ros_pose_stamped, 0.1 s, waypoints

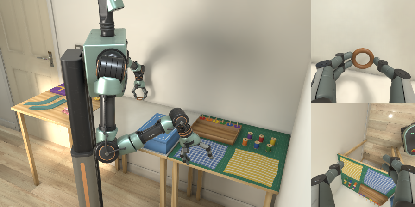R 434 -268 1032, 42 0 -91, -85 34 -40, 92, tips 0 -55 146, 12 54 147, -12 54 147. L 208 751 871, 1 0 -100, -92 40 -1, 48, tips 0 32 145, 12 -32 146, -12 -33 146. Base. Camera 148 -1288 1819, 8 89 -44, 100 -9 0
right_pose: {position: {x: 0.4344, y: -0.2681, z: 1.0318}, orientation: {x: -0.562, y: 0.798, z: -0.124, w: 0.178}}
right_gripper: {position: 0.0916}
right_thumb: {thumb_x: 0.0000, thumb_y: -0.0548, thumb_z: 0.1455}
right_index: {index_x: 0.0115, index_y: 0.0538, index_z: 0.1467}
right_middle: {middle_x: -0.0115, middle_y: 0.0539, middle_z: 0.1468}
left_pose: {position: {x: 0.2085, y: 0.7509, z: 0.8711}, orientation: {x: -0.549, y: 0.836, z: -0.002, w: 0.002}}
left_gripper: {position: 0.0475}
left_thumb: {thumb_x: 0.0000, thumb_y: 0.0321, thumb_z: 0.1450}
left_index: {index_x: 0.0115, index_y: -0.0324, index_z: 0.1463}
left_middle: {middle_x: -0.0115, middle_y: -0.0326, middle_z: 0.1465}
base: {forward: 0.0000, left: 0.0000, turn_left: 0.000}

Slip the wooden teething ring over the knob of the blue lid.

right_pose: {position: {x: 0.4336, y: -0.2685, z: 1.0328}, orientation: {x: -0.564, y: 0.797, z: -0.120, w: 0.177}}
right_gripper: {position: 0.0920}
right_thumb: {thumb_x: 0.0000, thumb_y: -0.0551, thumb_z: 0.1455}
right_index: {index_x: 0.0115, index_y: 0.0542, index_z: 0.1467}
right_middle: {middle_x: -0.0115, middle_y: 0.0543, middle_z: 0.1468}
left_pose: {position: {x: 0.2155, y: 0.7444, z: 0.8747}, orientation: {x: -0.553, y: 0.833, z: -0.001, w: 0.000}}
left_gripper: {position: 0.0328}
left_thumb: {thumb_x: 0.0000, thumb_y: 0.0188, thumb_z: 0.1422}
left_index: {index_x: 0.0115, index_y: -0.0214, index_z: 0.1444}
left_middle: {middle_x: -0.0115, middle_y: -0.0217, middle_z: 0.1445}
base: {forward: 0.0001, left: -0.0001, turn_left: 0.000}
